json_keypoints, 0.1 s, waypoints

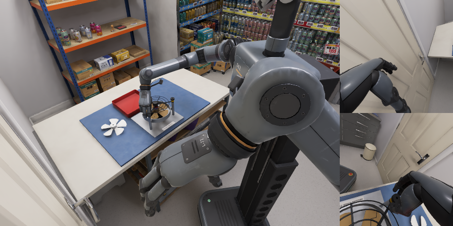R 507 -339 164, -2 0 -100, 26 96 -1, 31, tips 17 23 124, 26 71 125, 6 71 125, -13 40 67. L 429 415 616, 0 0 -100, -100 0 0, 96, tips 17 13 122, 29 -106 123, 6 -107 125, -18 -107 121. Base. Camera 459 602 946, -6 -76 -65, -99 12 -5
{"right": {"points": [509.2, -338.7, 284.4, 500.5, -363.7, 164.6, 513.9, -314.7, 164.2], "thumb": [16.9, 23.3, 123.9], "index": [25.7, 70.6, 124.8], "middle": [5.6, 70.6, 124.9], "ring": [-13.1, 40.3, 66.7]}, "left": {"points": [428.7, 415.1, 735.5, 370.6, 415.0, 615.5, 486.6, 415.0, 615.5], "thumb": [16.9, 12.7, 121.9], "index": [29.1, -106.0, 123.5], "middle": [5.6, -106.9, 124.6], "ring": [-18.0, -107.0, 121.0]}, "base": [0.0, 0.0, 0.000]}

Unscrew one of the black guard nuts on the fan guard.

{"right": {"points": [509.4, -337.7, 282.4, 490.6, -356.4, 162.6, 524.3, -318.0, 162.2], "thumb": [16.9, 22.5, 124.1], "index": [25.6, 70.2, 125.2], "middle": [5.6, 70.6, 124.8], "ring": [-13.2, 40.4, 66.3]}, "left": {"points": [429.4, 415.8, 734.8, 371.4, 415.8, 614.8, 487.4, 415.8, 614.8]}, "base": [0.1, 0.0, 0.001]}
